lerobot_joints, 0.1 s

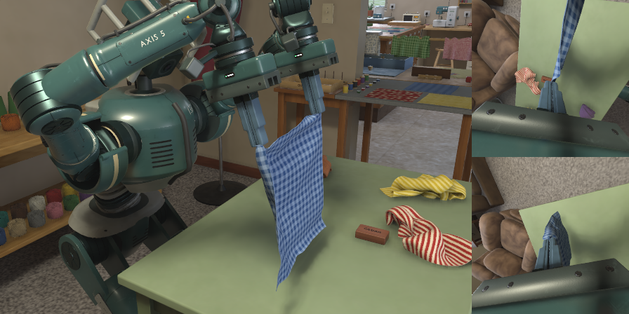R joints 136 39 -101 79 110 -100 -50, 500 -234 1137, 32 2 -95, -95 1 -32, 1. L joints 126 3 -84 58 -78 105 -33, 501 -8 1137, 30 -1 -95, -95 1 -30, 2. Torso joints 245. Base. Camera 844 -821 1362, -52 78 -35, 84 55 -2
{"right_j1.pos": 136.4, "right_j2.pos": 39.5, "right_j3.pos": -101.0, "right_j4.pos": 79.3, "right_j5.pos": 110.4, "right_j6.pos": -100.0, "right_j7.pos": -49.8, "right_grip.pos": 1, "left_j1.pos": 125.9, "left_j2.pos": 3.0, "left_j3.pos": -83.7, "left_j4.pos": 58.0, "left_j5.pos": -77.7, "left_j6.pos": 105.3, "left_j7.pos": -32.8, "left_grip.pos": 1, "t1.pos": 244.8, "forward.pos": 0.0, "left.pos": 0.0, "turn_left.pos": 0.0}

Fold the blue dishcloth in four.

{"right_j1.pos": 138.1, "right_j2.pos": 43.8, "right_j3.pos": -100.6, "right_j4.pos": 86.5, "right_j5.pos": 111.6, "right_j6.pos": -100.9, "right_j7.pos": -46.7, "right_grip.pos": 0, "left_j1.pos": 128.5, "left_j2.pos": 5.3, "left_j3.pos": -86.5, "left_j4.pos": 65.3, "left_j5.pos": -72.2, "left_j6.pos": 103.4, "left_j7.pos": -27.6, "left_grip.pos": 0, "t1.pos": 244.0, "forward.pos": 0.0, "left.pos": 0.0, "turn_left.pos": 0.0}
